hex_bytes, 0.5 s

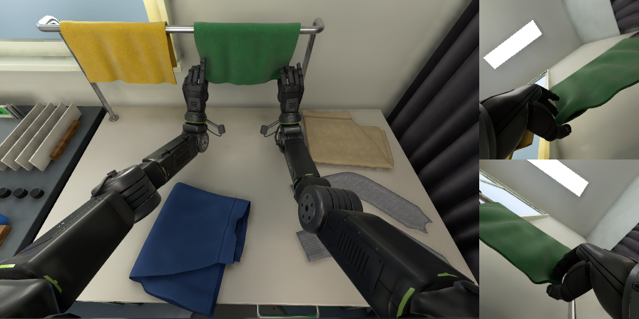R 121 361 586, -16 -30 94, 5 -96 -29, 20, tips 12 20 104, 17 52 105, 4 52 105, -10 55 102, -23 84 88. L -101 359 588, 17 -29 94, 5 96 29, 36, tips 13 -21 105, 18 -87 105, 3 -53 106, -10 -53 102, -24 -40 92. Base. Head 0 53. Camera 1392, 0 80 60, 100 0 0

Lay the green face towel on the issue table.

80579B805800800800F4E80184D80180079980380079D8028017968018008008007FC85580B800800800BBD8027A2801800800800800874803800870801800800800800800800800800
